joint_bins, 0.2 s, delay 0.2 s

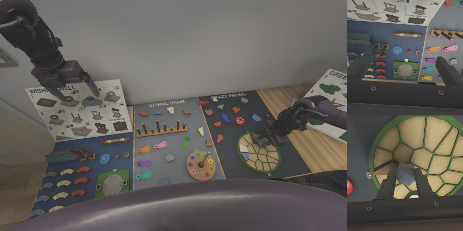R joints 39 90 -71 98 -59 -4 9, 333 -500 61, 0 0 -100, -100 5 0, 33. L joints 136 43 -133 98 -78 30 136, 497 278 346, 0 0 -100, 0 -100 0, 110. Torso joints 806. Base. Head -8 56. Camera 125 -11 703, 55 -8 -83, -14 -99 0

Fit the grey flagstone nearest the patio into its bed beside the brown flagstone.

126 127 127 126 132 127 144 53 128 128 128 128 128 128 128 255 128 128 128 128 128 128
